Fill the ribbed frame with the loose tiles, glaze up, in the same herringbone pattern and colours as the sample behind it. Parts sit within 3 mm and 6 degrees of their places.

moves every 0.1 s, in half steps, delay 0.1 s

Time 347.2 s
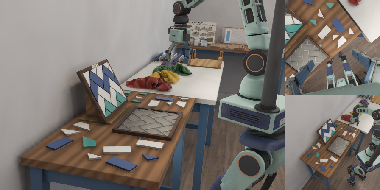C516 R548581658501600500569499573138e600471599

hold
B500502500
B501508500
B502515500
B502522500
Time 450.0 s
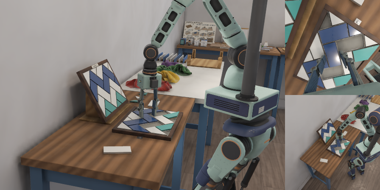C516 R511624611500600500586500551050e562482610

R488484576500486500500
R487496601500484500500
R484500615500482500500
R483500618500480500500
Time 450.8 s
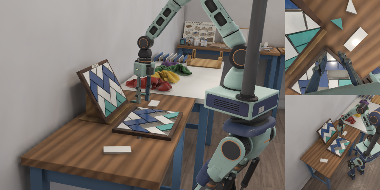C516 R505622654500600499570500571047e560487635

R484502623502480501500
R483508618502480501500
R482516614502482501500
R487520594501484503500
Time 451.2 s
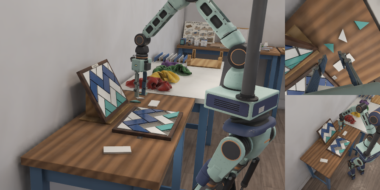C516 R502623681501600500559500581047e558496650

R491518573501488503500
R495512542502492501500
R494506519
R498504506
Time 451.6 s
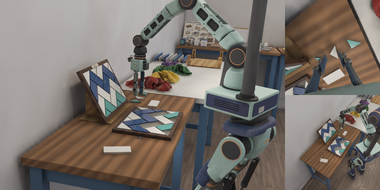C516 R500626694500600500552500585047e557502656

hold
hold
hold
hold
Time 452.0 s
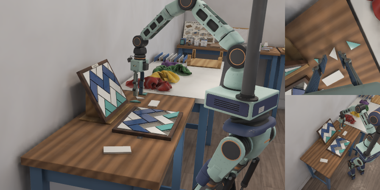C516 R500627695500600500552500585047e557502656

hold
R501514498
R503526497
R503526499
R500516500500500500480
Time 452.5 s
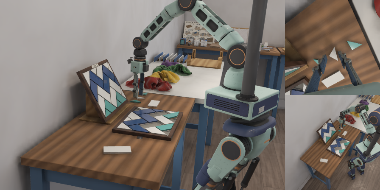C516 R500630694500600500552500585047e556503657

R500506500
hold
hold
hold
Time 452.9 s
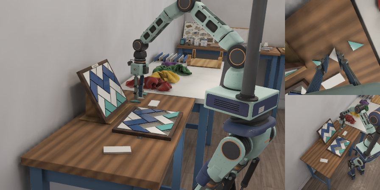C516 R500632694500600500552500585031e556504657

hold
R500496500500500500494
R499480497500498500500
R499464489500492500500
R501456471500472500500
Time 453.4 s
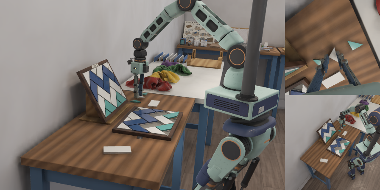C516 R500626693500600500548500588030e557501656

R502456448500452500500
R500470433500436500500
R500488422500428500500
R497498417499424497500
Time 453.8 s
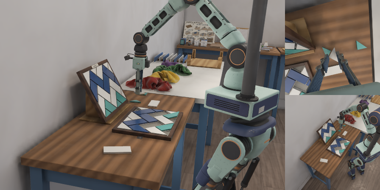C516 R500621677500600500500500600030e562494651

R497498417499424497500
R498500420500426500500
R498500420499424502500
R499500418498422499500
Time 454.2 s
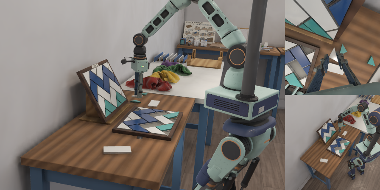C516 R500621662500600500452500588030e563491648

R499500418498424499500
R498500420500426500500
R499500424500430500500
R499504437498440499500
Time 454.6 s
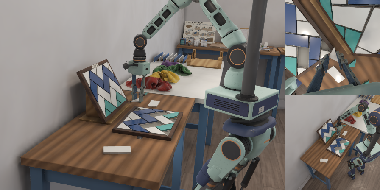C516 R499621644500600500412500548030e562490645

R500506454498456499500
R501510471498472499500
R501514484499486502500
R500514494
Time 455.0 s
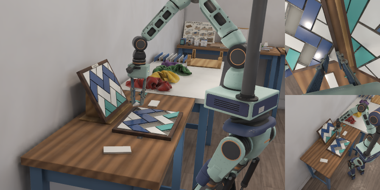C516 R499623637500600500403500526030e561491645

R498510499
R499506502500500500500
hold
hold
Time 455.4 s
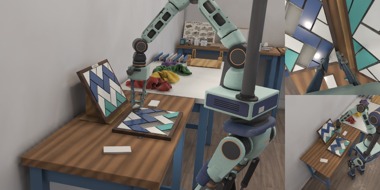C516 R499625637500600500403500526030e560491645

R500500500
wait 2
R502506501
R504512499
R503512499
R500510500
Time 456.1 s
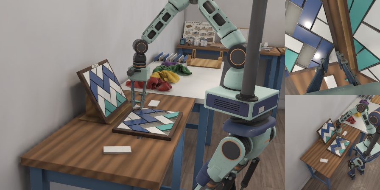C516 R500626637500600500403500526030e559492645

R500508500
R500504500500500500510
R502502501501500498509
hold
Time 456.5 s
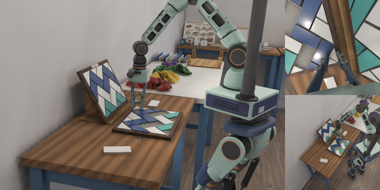C516 R500628637500600500403500526037e559493645

hold
R498496499
R498480499
R500464500
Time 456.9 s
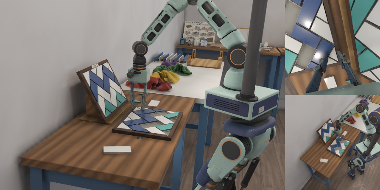C516 R500626637501600500403501526040e559492645

R502460501
R500466500
R498480499
hold
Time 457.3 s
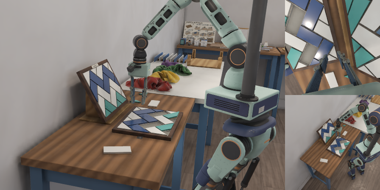C516 R500619637501600500403501526040e563489644

R500500500
hold
R502500501500502500470
R505500497500506500500
R514500494500514500500
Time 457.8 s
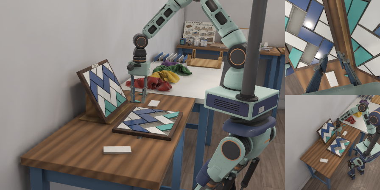C516 R500619637501600500404501528034e563488643

R540500486501532498500
R566502477500554494500
R588504467499576489500
R604506464502588488500
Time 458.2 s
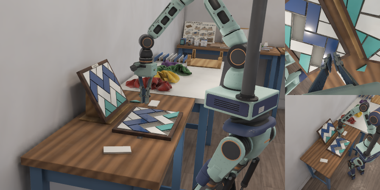C516 R513620632504600499422504562009e568483637

R608508463504592489500
R609510461504592487500
R607514461505592485500
R602516463507588485500
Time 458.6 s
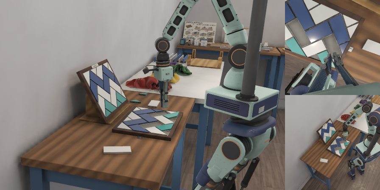C516 R537622624511599497480505598009e574477627

R585514471508574488500
R566510477507556490500
R540508486504534493500
R519504493501516496500
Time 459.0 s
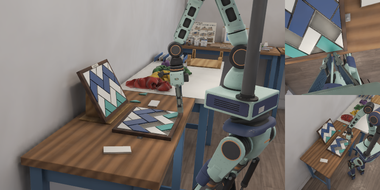C516 R552624619516599496523500597009e577475622

hold
hold
R500500500500500500500
hold
hold
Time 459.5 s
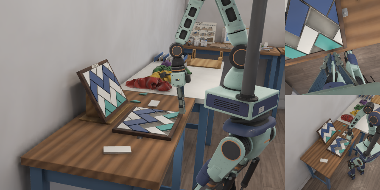C516 R553624618517599496526500597009e577475622

hold
R497510497
R496518494
R497516495
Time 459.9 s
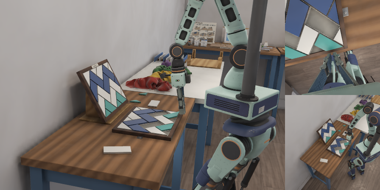C516 R552626618517599496526500597009e574476623

R501510498
R497504501
R493502502
R491500501
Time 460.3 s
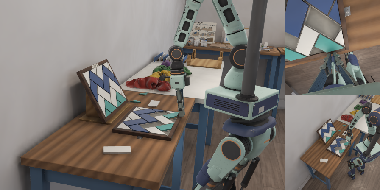C516 R551628618517599496525500597009e572477623

R491500501
R493500502
R493500502
hold
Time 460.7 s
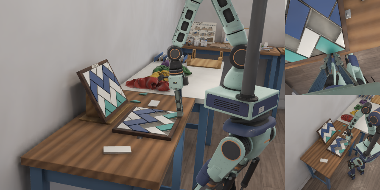C516 R550628618517599496525500597009e572477623

R499498502
R500490500
R500480500
R499474504499498502500
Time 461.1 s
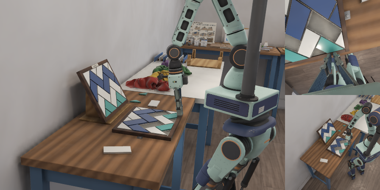C516 R549625618517599496525500597009e574476623

R494474511499492504540
R483484532498474508540
R468494555498452514540
R457500575500436521540
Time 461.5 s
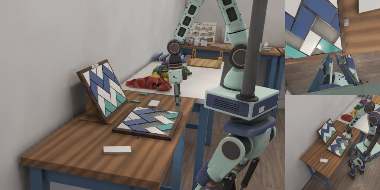C516 R544622627509600497499503600043e579474625

R454500586501426523500
R453500588501422515500
R450500591502420507500
R450502589501422503500
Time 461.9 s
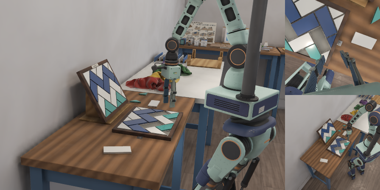C516 R535622644501600499451501587063e580476636

R452502592501420503500
R453508588502422501500
R454514584502426501500
R460518571501438503500
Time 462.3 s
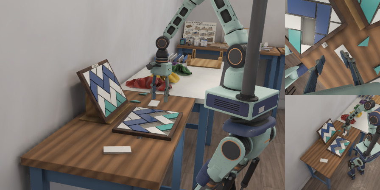C516 R524624665501600500408501540063e578484652

R472518554501452503500
R483514532502470501500
R491508516502486501500
hold
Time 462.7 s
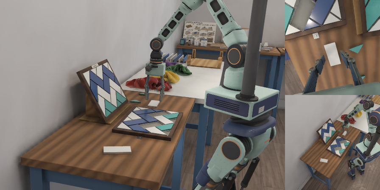C516 R521627671501600500402501522063e576489659

hold
R501502498500500500500
hold
R500500500
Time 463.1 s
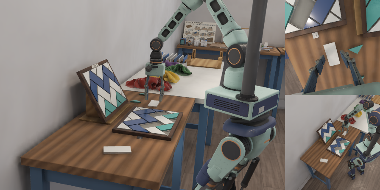C516 R521627671500600500402500521063e576490659

hold
R500502500
R504514501
R506524502
R503522503
R502516501500500500480
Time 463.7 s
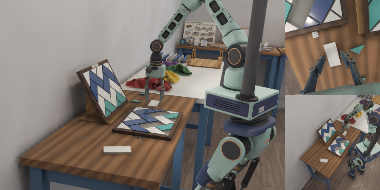C516 R522631672500600500402500522063e575491661

hold
R500502500
hold
hold
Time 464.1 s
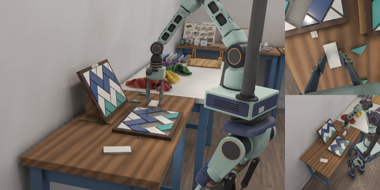C516 R522632672500600500402500522047e574492661

hold
R500496500500500500493
R501480496500502500504
R502462486500506500500
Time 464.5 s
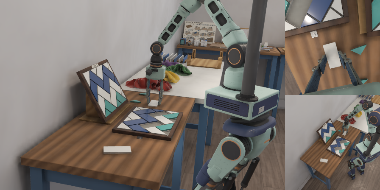C516 R522630671500600500402500522047e575491660

R505454453500522500500
R507456420500540500500
R509472394500552500500
R511488382499560497500
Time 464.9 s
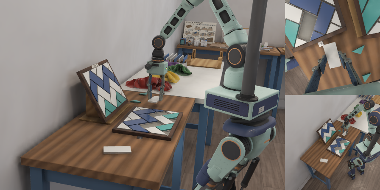C516 R523621656499600500412499547047e577482647

R510496377499562497500
R510500384498560499500
R508502402498550499500
R506504422498540499500
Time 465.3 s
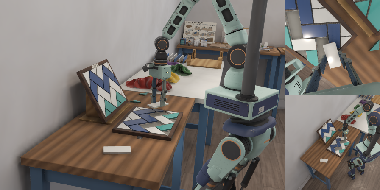C516 R525621631500600500440500580047e574478632

R505510453498524499500
R502514480500512500500
R500514494
R501510498
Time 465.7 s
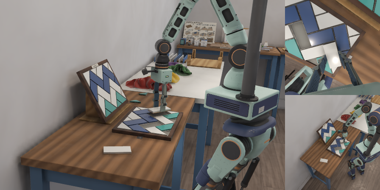C516 R526624624500600500450500586047e571478628

R500506500
hold
hold
R500500500
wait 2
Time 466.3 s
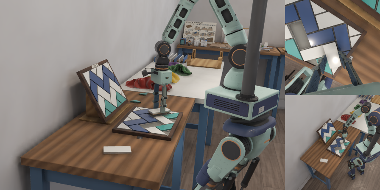C516 R526625624500600500450500586047e570479628

R499506502
R499510504
R499512502
R500510500
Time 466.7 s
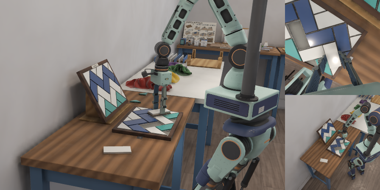C516 R525627625500600500450500586047e569480629

R500508500
R500504500500500500510
R500502500500500500509
hold
